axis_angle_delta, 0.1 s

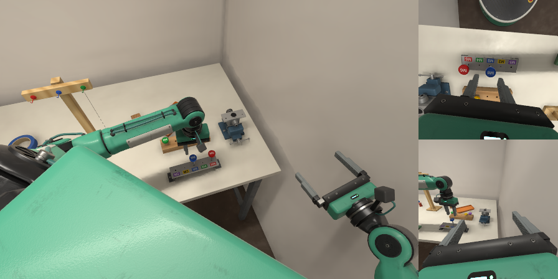R 505 -70 341, 60 78 -16, 79 -57 23, 110. L 485 319 150, 0 1 -100, -67 74 1, 44. Camera 117 38 853, 51 29 -81, 50 -86 0

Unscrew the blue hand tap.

right position: 0.0 0.0 0.0; rotation: 0.36 -0.92 0.16 0.1
left position: 0.0 0.0 -0.1; rotation: 0.00 0.00 -1.00 27.0
